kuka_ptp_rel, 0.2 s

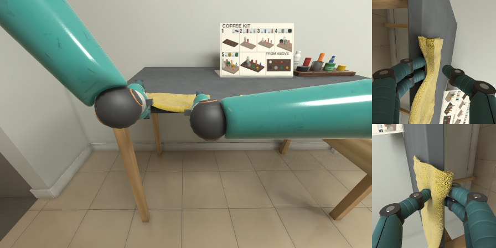R joints 65 26 -78 80 -12 -65 -81, 642 -39 849, 94 1 -35, -35 0 -94, 7, tips 0 -12 145, 12 11 146, -12 12 146. L joints 105 24 -139 91 -163 68 152, 640 138 879, 94 11 -33, 33 3 95, 25, tips 0 22 145, 12 -21 146, -12 -21 147. Torso joints 482. Base. Head 0 32. Camera 197 0 1060, 85 0 -52, 0 -100 0

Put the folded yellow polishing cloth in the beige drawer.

R: PTP_REL {A1 0.11, A2 0.32, A3 0.12, A4 0.81, A5 0.25, A6 -0.47, A7 -0.28}
R: GRIP(8.9)
R: SET_thumb({thumb_x 0.0, thumb_y 0.0, thumb_z 1.1})
R: SET_index({index_x 0.0, index_y 0.2, index_z 1.0})
L: PTP_REL {A1 -0.19, A2 -0.04, A3 0.02, A4 0.19, A5 -0.15, A6 0.36, A7 0.11}
L: GRIP(15.5)
L: SET_thumb({thumb_x 0.0, thumb_y -3.3, thumb_z -1.4})
L: SET_index({index_x 0.0, index_y 2.7, index_z -1.2})
L: SET_middle({middle_x 0.0, middle_y 3.7, middle_z -1.2})
